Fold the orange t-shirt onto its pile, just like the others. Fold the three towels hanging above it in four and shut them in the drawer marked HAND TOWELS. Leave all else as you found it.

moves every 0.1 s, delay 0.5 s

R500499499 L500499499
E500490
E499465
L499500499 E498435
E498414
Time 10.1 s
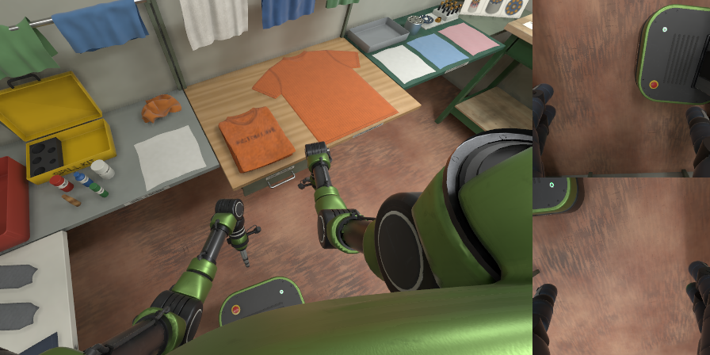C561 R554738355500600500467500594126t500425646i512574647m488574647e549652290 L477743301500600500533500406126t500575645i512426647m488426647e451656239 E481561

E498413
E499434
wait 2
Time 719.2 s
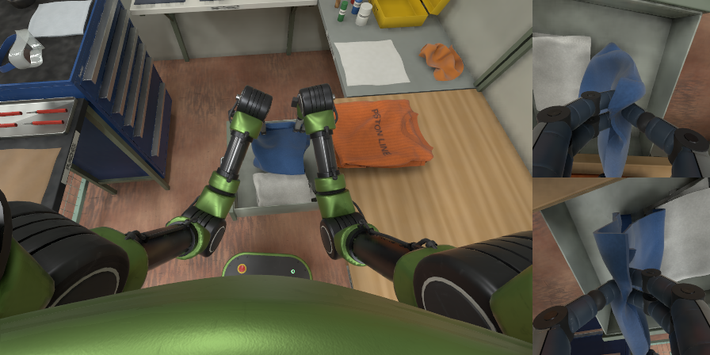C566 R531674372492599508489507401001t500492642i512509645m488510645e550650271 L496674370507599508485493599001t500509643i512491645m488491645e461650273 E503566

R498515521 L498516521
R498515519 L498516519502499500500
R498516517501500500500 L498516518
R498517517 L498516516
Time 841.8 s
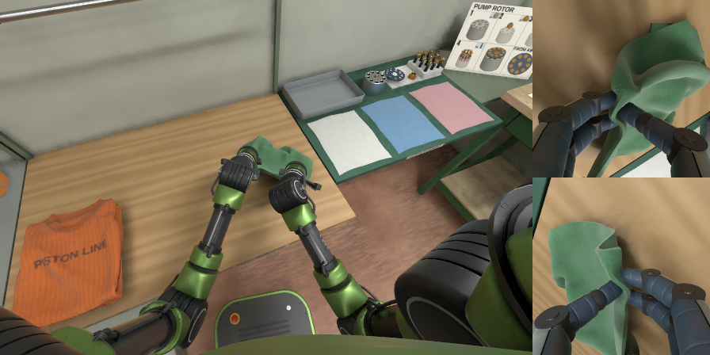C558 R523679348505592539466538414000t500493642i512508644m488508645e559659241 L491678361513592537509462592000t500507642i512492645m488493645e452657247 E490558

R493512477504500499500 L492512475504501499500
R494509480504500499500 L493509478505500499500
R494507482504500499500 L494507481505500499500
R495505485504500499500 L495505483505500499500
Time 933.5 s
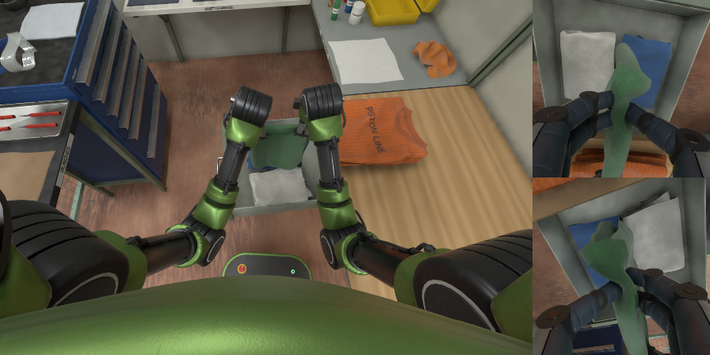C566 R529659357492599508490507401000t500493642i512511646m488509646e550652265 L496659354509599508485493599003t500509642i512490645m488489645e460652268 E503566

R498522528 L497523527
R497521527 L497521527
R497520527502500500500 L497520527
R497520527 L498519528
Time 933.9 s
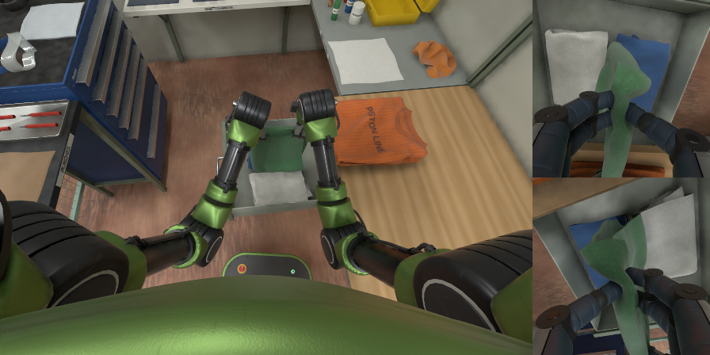C566 R529669364492599507490506401000t500493642i512511646m488509646e551652266 L496669361509599508485493599003t500509642i512490645m488489645e459652268 E503566

R498520527502500500500 L497520527502500500500
R498520526502500500500 L498520526
R498521525 L498521524
R498521523502500500500 L498521524502499500500
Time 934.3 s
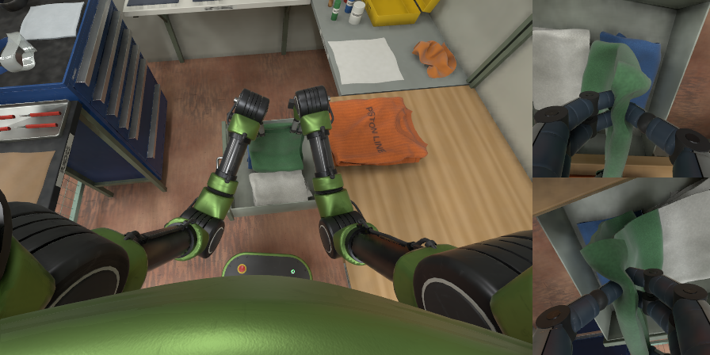C566 R528678374492599507490506401000t500493642i512511646m488509646e550650271 L495678371509599508485493599003t500509642i512490645m488489645e460651272 E503566

R498521521 L497521521
R498520519502500500500 L498520519
R498517516 L498518515501500500500
R499515513 L499515513
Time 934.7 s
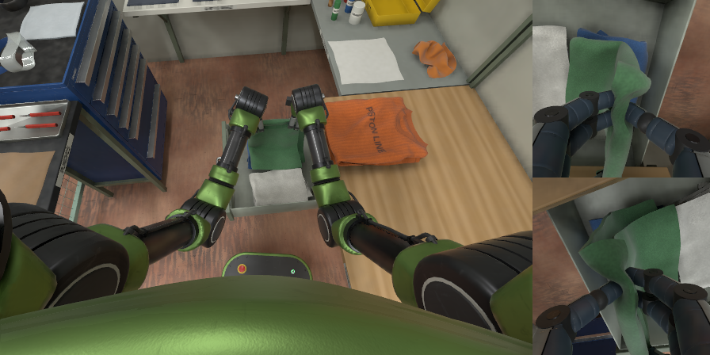C566 R527685384492599509490508401000t500493642i512511646m488509646e549647277 L494685381509599509485492599003t500509642i512490645m488489645e461649278 E503566

R499512510 L499512510501500501500
R500510508501500500500 L499510508
R500507505 L499506505501500500500
R500503503 L499504503
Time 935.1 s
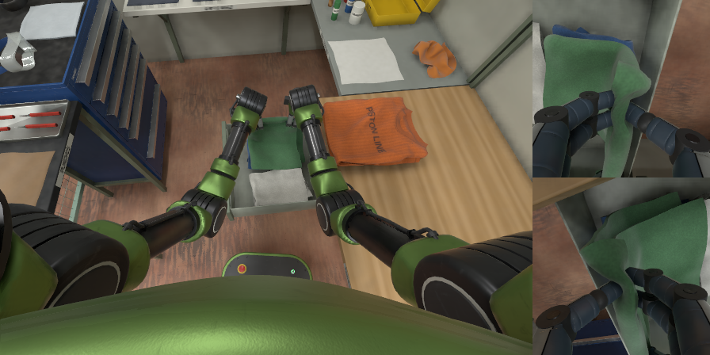C566 R526693392492599510490509401000t500493642i512511646m488509646e548644283 L493693388508599510484491598003t500509642i512490645m488489645e462646283 E503566

R500501501
hold
hold
hold
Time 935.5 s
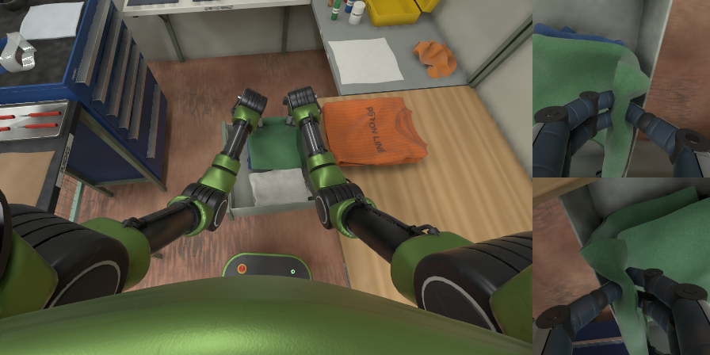C566 R526698395492599511490510401000t500493642i512511646m488509646e547642287 L493698392508599511485490598003t500509642i512490645m488489645e463644287 E503566

R500499498501500500500 L500499498501500500500
R500500496 L500500497
R500501493502500500500 L501501494502499500500
R500501491503500500500 L501501492503499501500
R501502488504500500500 L501502489504500501500
R501504485505500499500 L502504486505500501500
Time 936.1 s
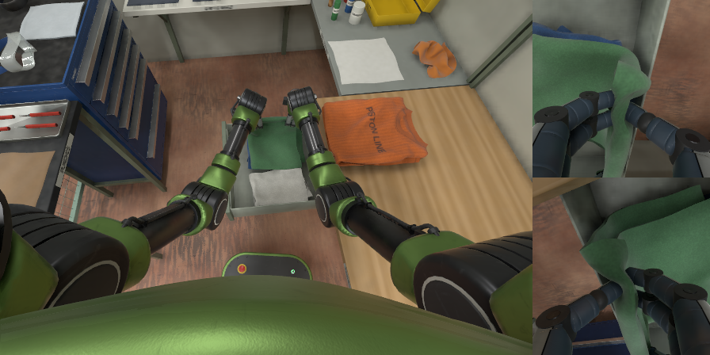C566 R526699396492599511490510401000t500493642i512511646m488509646e547641288 L493699393508599511485490598003t500509642i512490645m488489645e463644287 E503566

R502505482506500499500 L502506483506500501500
R502507480507499499500 L503507481507500501500
R502508478507499500500 L502508480507500501500
R502510478507500499500 L502509479507500501500
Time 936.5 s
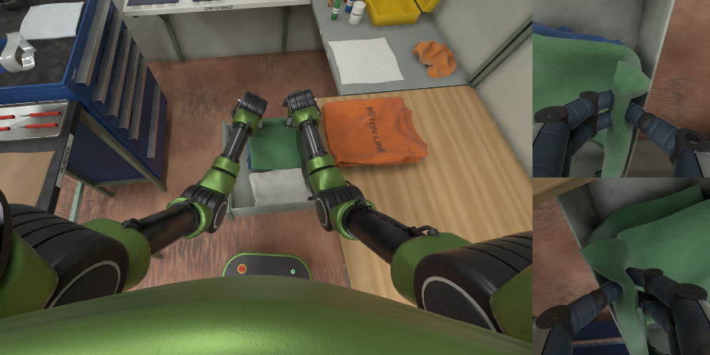C566 R526699395492599513489512401000t500493642i512511646m488509646e547643285 L493699392508599513484488598003t500509642i512490645m488489645e462645285 E503566

R502511477507500499500 L502511479507500501500m500511496
R502511478507500499500t500513494 L502512479507500501500
R502512478507500499500 L502512479507500501500
R502513478507500500500m500488494 L502513480507500501500
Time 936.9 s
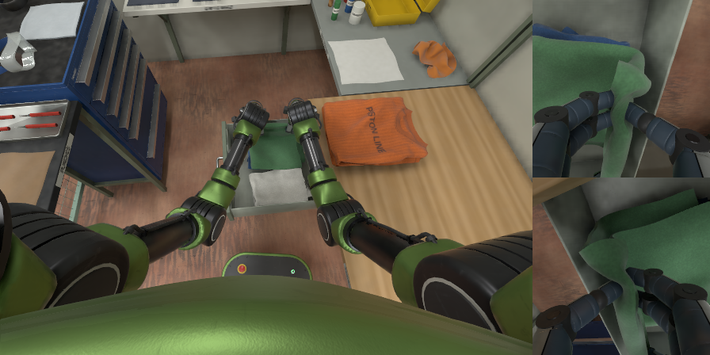C566 R527701389493598520490519402000t500493643i512511646m488509646e549648276 L494701387506598520485481597003t500509642i512490645m488489645e461649278 E503566

R502514478507500500500 L502514481507500501500
R502515478506500499500 L503515480507500501500t500487494
R502516479506500499500 L502516481506500501500
R502516480506500499500 L502516482506500501500m500511496
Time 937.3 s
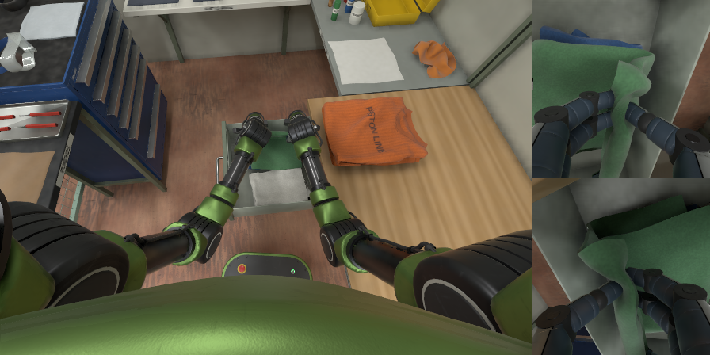C566 R527704383493596527490527404000t500493643i512511646m488509646e551652265 L494704381505596527485474595003t500509642i512490644m488489645e458652268 E503566

R502516482505500500500 L501515484505499500500
R501514485504500500500 L501514486504500500500
R501512487503499500500 L502512489503500500500
R501509490503499499500 L501510491503500501500
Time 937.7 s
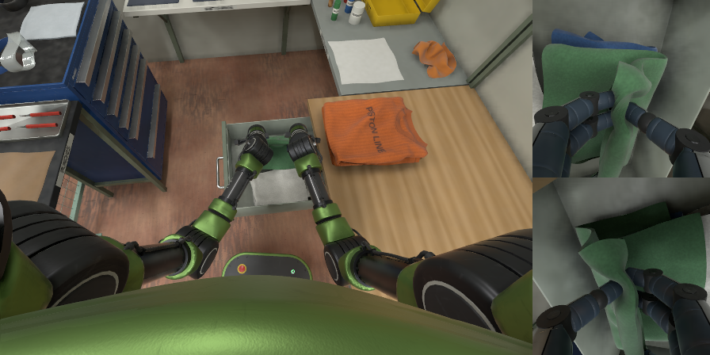C566 R528709376494593535490535407000t500493643i512511646m488509646e553655255 L495709374504593536486465593003t500510643i512490644m488489645e456654261 E503566

R501507493 L500507493
R500504495502500500500 L500504495
R500502497
hold
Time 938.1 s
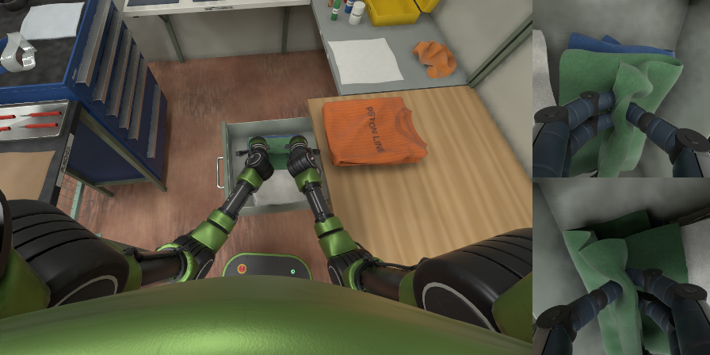C566 R529716369495591542490541409000t500493643i512511645m488509646e555656248 L496715368503591542486459590003t500510643i512490644m488490645e454655255 E503566

hold
hold
R500500497 L500500498
R500500495 L500500496
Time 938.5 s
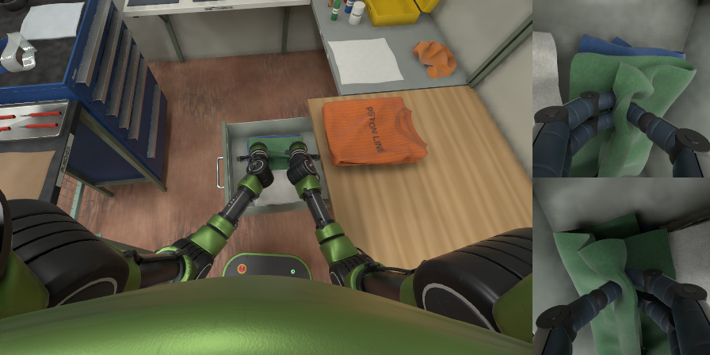C566 R529718366495590544491544410000t500493643i512511645m488509646e555656245 L496718366502590545486456589003t500510643i512490644m488490645e453656254 E503566

R501500494 L500500494
R501500494 L500500493
R500500495t500509496i500490497m500491496 L500500494
R500500496t500499500i500498499m500499499 L500500495t500487494i500509497
R500499496t500493502i500503501m500504501 L500500496t500491497i500506499m500507498
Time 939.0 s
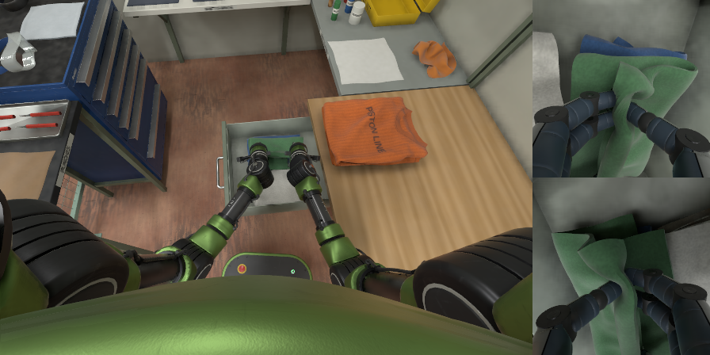C566 R529719365495589545491544411000t500493643i512511645m488509646e556656245 L496719365502590545486456589003t500510643i512490644m488490645e453656253 E503566

Rt500491502i500505501m500507501 L500499497t500501501i500498501m500499501
R500499497t500489502i500507501m500508500 L500499497t500507502i500493502m500494502
R500499497m500506500 L500499497t500509502i500492501m500493501
R500499497t500494500i500506500m500506500 L500499497t500511502i500490501m500490501
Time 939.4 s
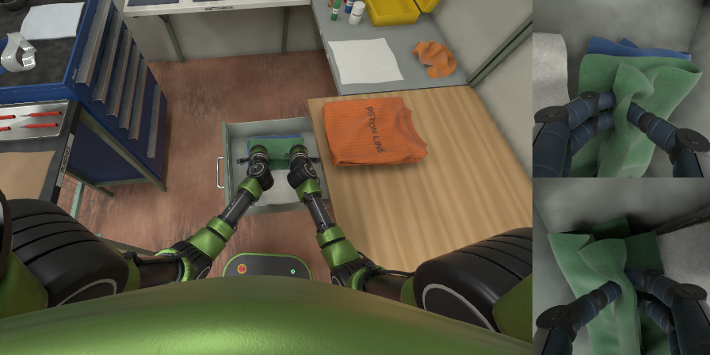C566 R529719364495589545491544411000t500493643i512511646m488509646e556656243 L496719363503589545486456589003t500510643i512490644m488490645e452656252 E503566

R500499497 L501498497t500506500i500495500m500495500
R500499497t500496500i500505500m500505500 Lt500506500i500494500m500494500
R500499497i500504500m500504500 L501499497i500497500
R500499497t500495500i500506500m500506500 L500499497t500505500i500494500m500494500
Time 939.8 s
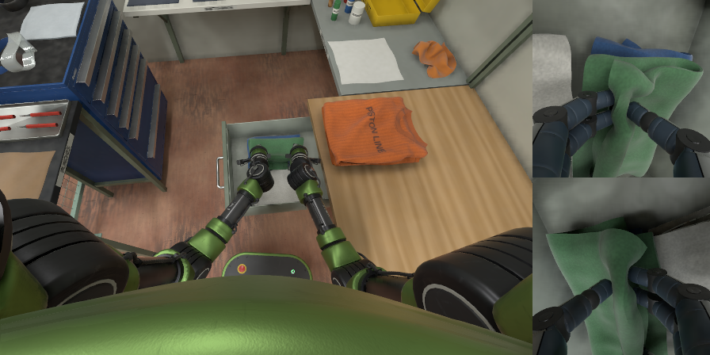C566 R530719363495589545491544411017t500482645i512516647m488516647e556656242 L496719362502589545486456589011t500514645i512486646m488486646e452656251 E503566

R500499497t500496500 L500499497t500504500i500496500
R500498496499501500500m500503500 L500499497
R500498495 L500499495
R500498492 L500499492
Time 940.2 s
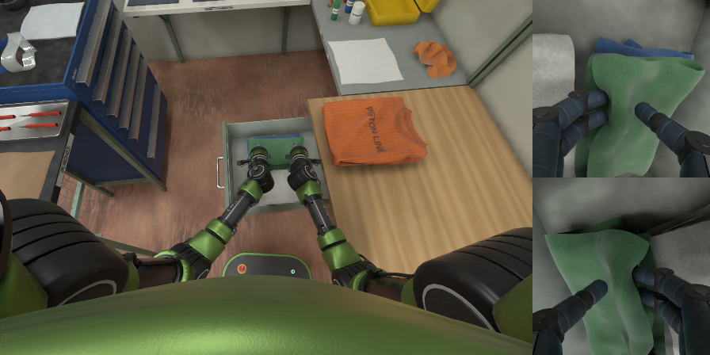C566 R530719362495589545491544411027t500477645i512522647m488521647e557656242 L496719362502589545486456589027t500523645i512478646m488479647e452656251 E503566

R501498489499500500500 L500498489499500499500
R501497486498500500500 L501497486498500499500
R501495484497500500500 L501494484497500499500
R500491482496500500500 L502491482496500500500
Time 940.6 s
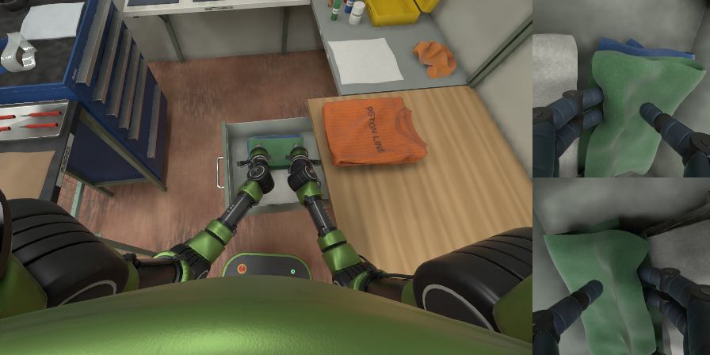C566 R530719361495590544490544411036t500473646i512526647m488526647e557656241 L497719361502589545486456589036t500527646i512474647m488474647e451656250 E503566

R500487482495499500500 L502487481495500499500
R499483484494499501500 L501483484494500499500
R498481488494500501500 L500481488494500499500
R497479493494500501500 L500479493494500499500
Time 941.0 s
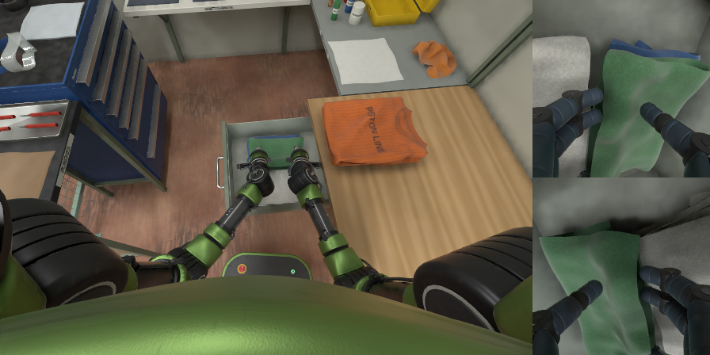C566 R530718357495590543490542410037t500473646i512527647m488526647e558656238 L497718357503590543486458589037t500528646i512474647m488473647e450656248 E503566

R497479497494500501500 L500479498494500499500
R497477500494500501500 L500478501494500499500
R497477501494500501500 L500477502494500499500
R497477502494500501500 L500476501494501499500
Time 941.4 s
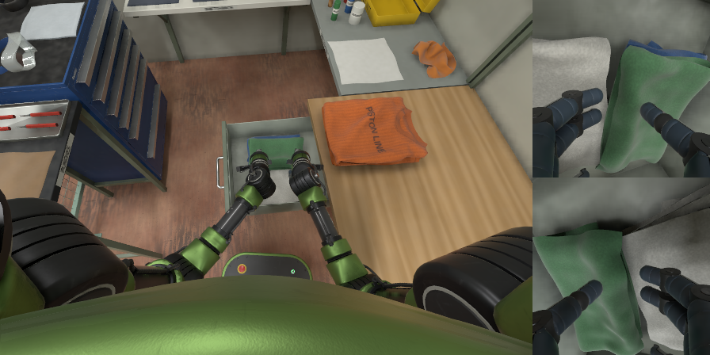C566 R530713352494593537490536407037t500473646i512527647m488526647e559656234 L497714351504593538485463592037t500528646i512474647m488473647e448656245 E503566

R496476502494500501500 L500476501494501498500
R496476502494500501500 L499476502494500498500
R496476502494500500500 L499476503494500499500
R497476502494500500500 L500476502494500500500
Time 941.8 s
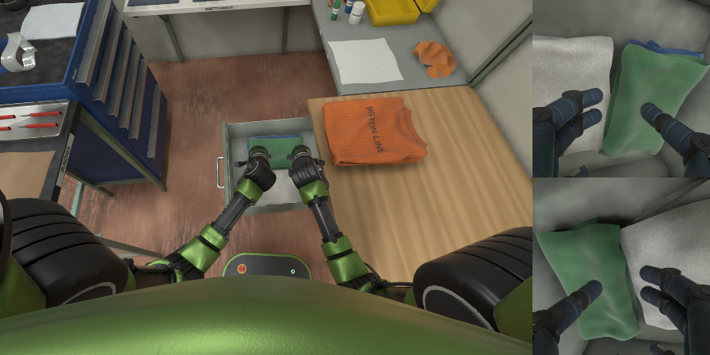C566 R529706350493595530490529405037t500473646i512527647m488526647e559656235 L497706350505595531485470594037t500528646i512474647m488473647e448656245 E503566

R498476502494500500500 L500476503494500500500
R498476503494500501500 L500476503494500499500
R498476504494500501500 L499476504495500499500
R497476504495500500500 L499476504495500499500
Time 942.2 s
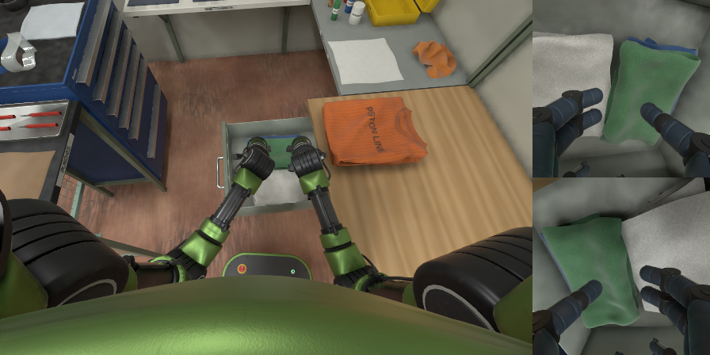C566 R528698351492597523489522403037t500473646i512527647m488526647e558656239 L497698351507597524485478596037t500528646i512474647m488473647e449656248 E503566

R498476504495500500500 L499477504495500500500
R498478504495500500500 L499478504495500500500
R499480504496500500500 L500480504496500500500
R499483503496500500500 L500483503497500500500
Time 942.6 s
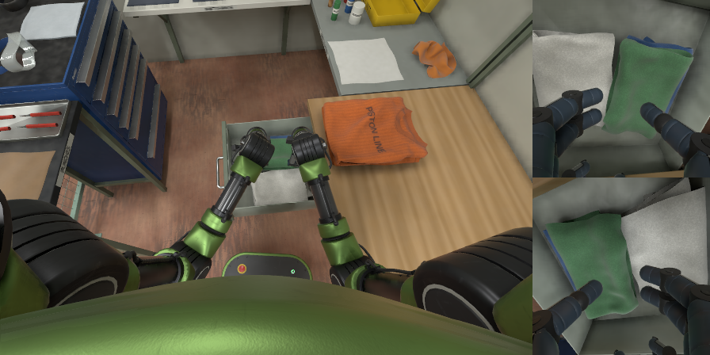C566 R527690352491598516489515402037t500473646i512527647m488526647e556656245 L497690352508598516485485598037t500528646i512474647m488473647e452656252 E503566

R499486502 L500486502497500500500
R499490501498500500500 L499490501
R499494501 L499494501
L500497500
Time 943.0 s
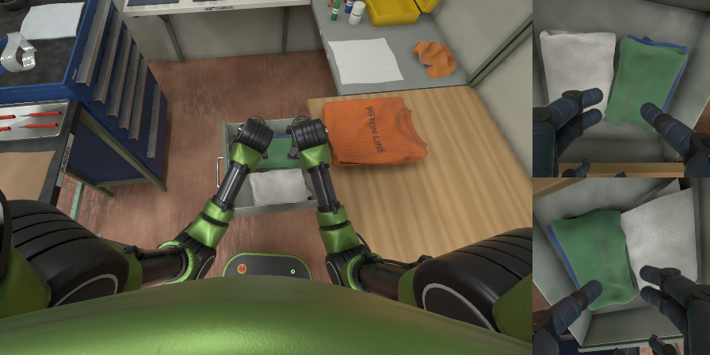C566 R526682353491599511489510401037t500473646i512527647m488526647e554655251 L497683353509599511485490598037t500528646i512474647m488473647e455655257 E503566

hold
R500499499
L500499499
hold
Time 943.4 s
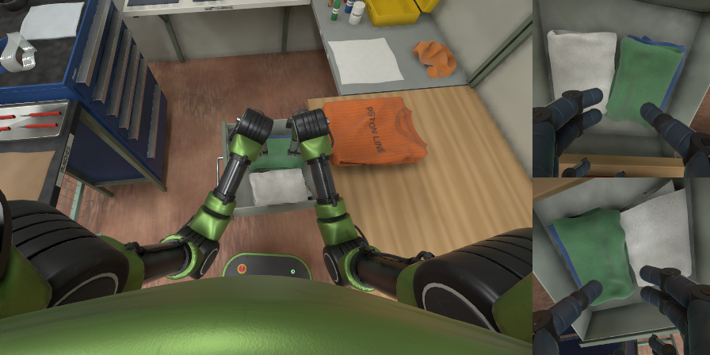C566 R526677354491599507489506401037t500473646i512527647m488526647e552654256 L497677354509599507485494599037t500528646i512474647m488473647e457654261 E503566

R500499499
L499499499499499500500
R500498499 L498499499499498500500
R501497498 L496499499499497499500
R502496498 L494500499499496499500
R502495498500501500500 L492500498498494499500
R503494498 L490500498497492500500
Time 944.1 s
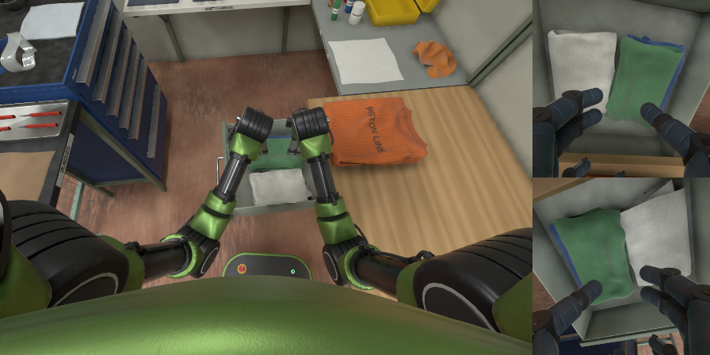C566 R526677355491599506489505401037t500473646i512527647m488526647e552654257 L497677354509599507485494599037t500528646i512474647m488473647e457654262 E503566

R503493497 L488499498496490500500
R504492497500501500500 L485499498495489500500
R505491497500502499500 L483499498495487499500
R506490496 L481500498494486499500
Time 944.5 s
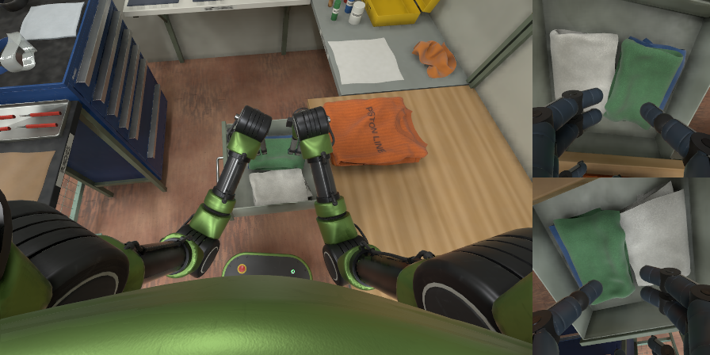C566 R526676354491599506489505401037t500473646i512527647m488526647e552654257 L496677354509599506481495598037t500528646i512474647m488473647e457654262 E503566

R506489496500502499500 L480500498493485499500
R507488496 L478500498493484499500t500499500i500501500m500501500
R508488496500502500500 L478500498493484498500
R508488496501502500500 L478500498493484498500
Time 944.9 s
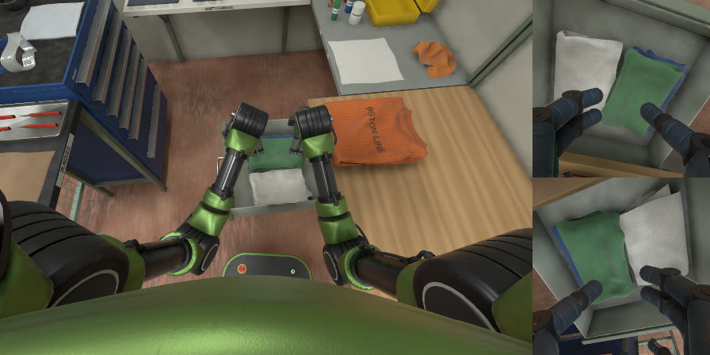C566 R527674354491599507488505401037t500473646i512527647m488526647e552654257 L492677354509600503470500596037t500528646i512474647m488473647e457654263 E503566

R508489496501502499500 L478500498492484499500
R508490496500502499500 L479500497492484499500
R508489497500502499500 L479500497493485499500
R509490497500502499500 L479501498493486498500
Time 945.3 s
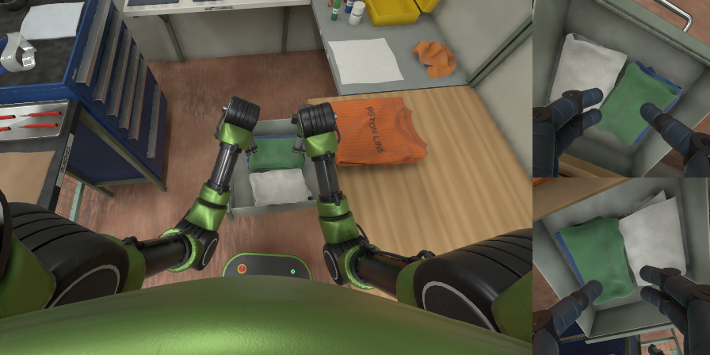C566 R530670353492599507486506401037t500473646i512527647m488526647e552654257 L484677353511599496451509587036t500527646i512474647m488474647e456653266 E503566

R509490496500502499500 L479501498493486498500
R509490496500502500500 L479501498492486498500
R509491497500502500500 L480502497493486497500
R509491497500502499500 L480504497494486496500
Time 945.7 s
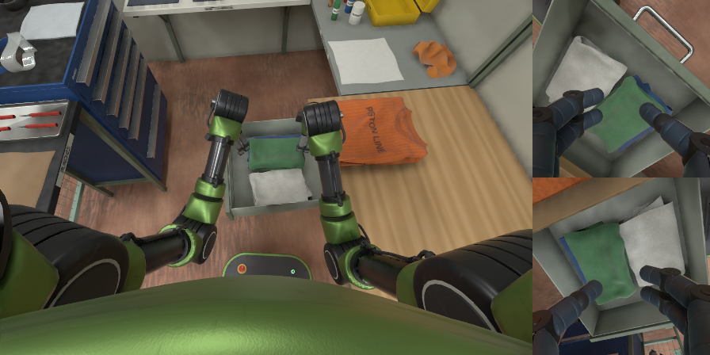C566 R533666352493599508483506402037t500473646i512527647m488526647e553654257 L476677353515598489436518574035t500527646i512475647m488474647e455653269 E503566

R510492497501502499500 L479506497494485494500
R510492497501502499500 L478508497494485493500
R510493497500502500500 L479510497495485492500
R510492497500502500500 L479511496496485491500
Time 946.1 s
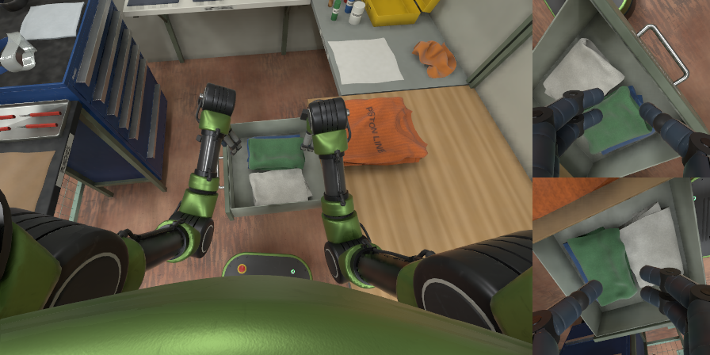C566 R536663351494600508481506402037t500473646i512527647m488526647e553654258 L469678352520597484424526560035t500527646i512475647m488474647e454652272 E503566

R510492498500502499500 L480513496497484490500
R511492497500502499500 L480514496497484489500
R511493497500502499500 L480515496498484488500
R511493497500502499500 L481516495498485488500
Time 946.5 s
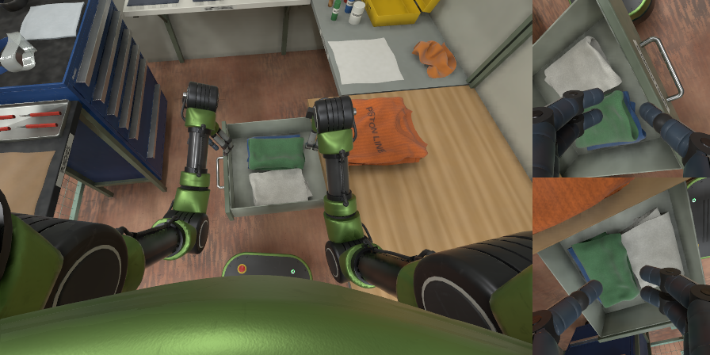C566 R540660350495600509478507403037t500473646i512527647m488526647e553654258 L461680351531593481417536543035t500527646i512475647m488474647e451651273 E503566

R511493498501502499500 L482517495498486488500
R512493498501502500500 L483517495498487488500t500499500m500501500
R512493497500503500500 L484517496499488488500i500501500
R512494497 L485516496500489488500
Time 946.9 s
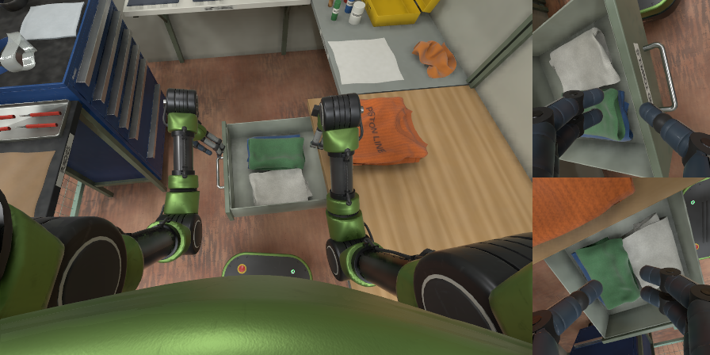C566 R543657349496600509476507403037t500473646i512527647m488526647e554654259 L455685350546587485416548525035t500527646i512475647m488474647e447652272 E503566

R512493498500502499500 L486517495500489488500
R513494498501502499500 L486518495500489488500
R513494498501502499500 L486520495500489488500
R513494498500502499500 L487521495501490487500
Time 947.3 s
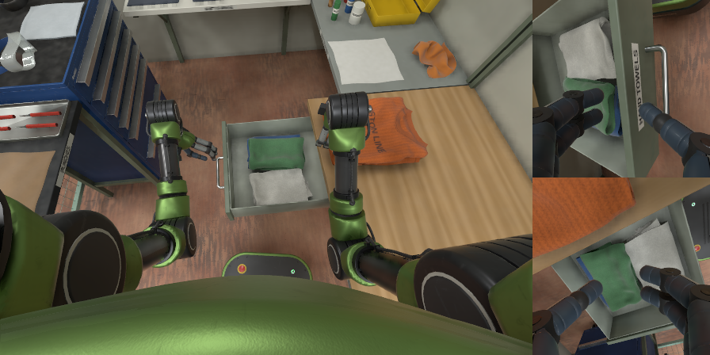C566 R547655349496599509474508404037t500473646i512527647m488526647e555654259 L449691349561579492422561509035t500526646i512475647m488475647e444653269 E503566

R513494498500502499500 L488523494501490487500
R514495498500502499500 L489524494502490487500
R514495498501502499500 L490525494502490488500
R514495498501502500500 L493525495502490488500
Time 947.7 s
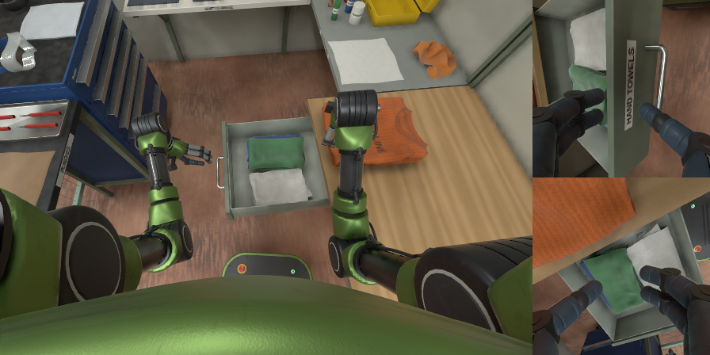C566 R552653348497599510471509405037t500473646i512527647m488526647e555654260 L444697348573569501431573499033t500526646i512475646m488475647e441653266 E503566

R513495498501502500500 L496525496502491489500
R513496499500502499500 L498524498502493490500
R512497499500502499500 L500523499502494492500
R511497499 L502522499502495493500t500499500m500501500
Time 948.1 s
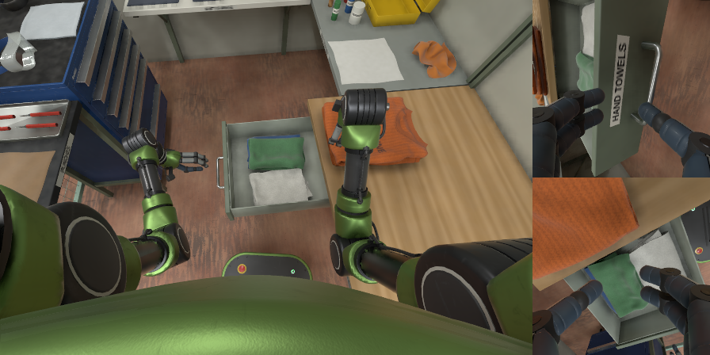C566 R557651348499600510469509405037t500473646i512527647m488526647e556654260 L440706347582556511445583492033t500526646i512475646m488475647e439654263 E503566

R510497499 L504520498502496494500
R508498499500501500500 L504517499501497496500
R506498499 L504514499501497497500
R505499499 L503511500501498498500
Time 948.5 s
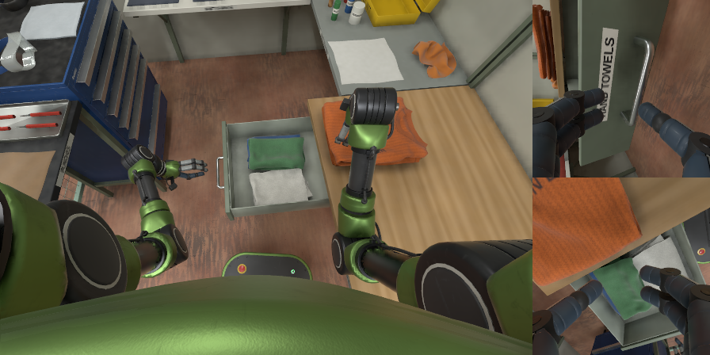C566 R561650348500599511467510406037t500473646i512527647m488526647e557653261 L438714346588543521458590489033t500526646i512475646m488475647e438654263 E503566

R504499499 L503508499501499498500
L502504500
hold
hold
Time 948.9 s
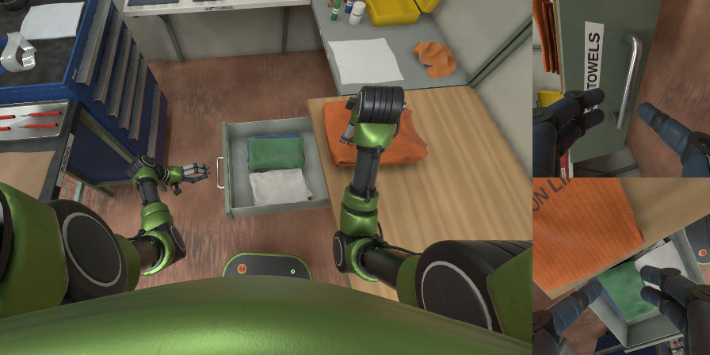C566 R564649348500599511465510407037t500473646i512527647m488526647e558653262 L439721346589537525465593489032t500525645i512475646m488476647e436653264 E503566

L500500499
hold
hold
R501499499501501500500 L501499500
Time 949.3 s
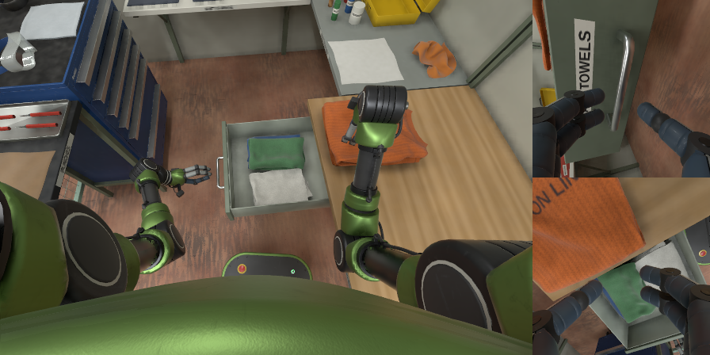C566 R565649348500599510465510407037t500473646i512527647m488526647e558653262 L440724346590534527468594490032t500525645i512475646m488476647e435653265 E503566

L503500500t500499500
L505501501i500501500
L508502502
L510503503
L512503504
L513504505i500501500m500501500
L514504505i500501500
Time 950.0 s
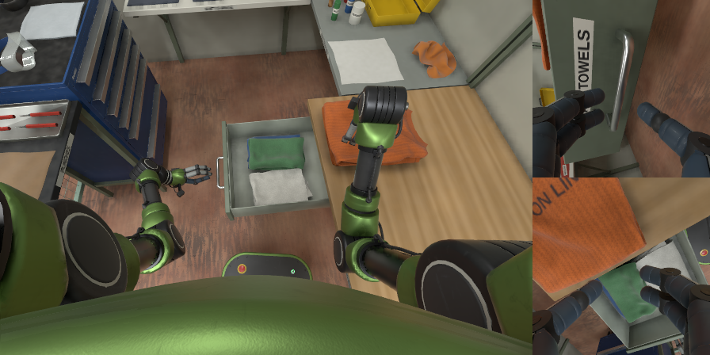C566 R566649348500599511464510407037t500473646i512527647m488526647e558653262 L441725346590534527467594490032t500525645i512475646m488476647e436653265 E503566

L514504505t500496499i500503499m500503499
L513504505t500499500i500500501m500501500
L512503504i500501500
L510503503i500499500
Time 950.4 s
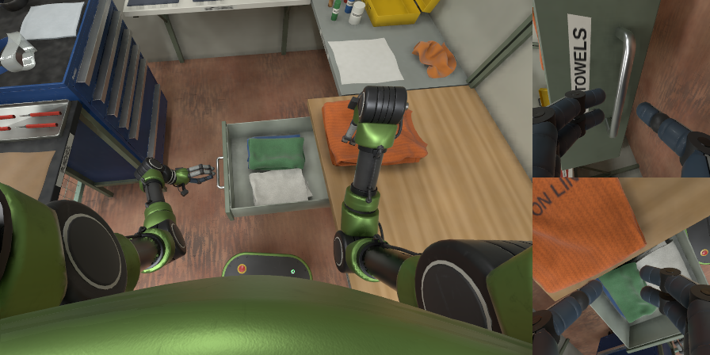C566 R566649348500599511464510407037t500473646i512527647m488526647e558653262 L444726348590534527468594490031t500524645i512476646m488476647e436653265 E503566

L507502502i500501500
L505501502m500501500
hold
hold
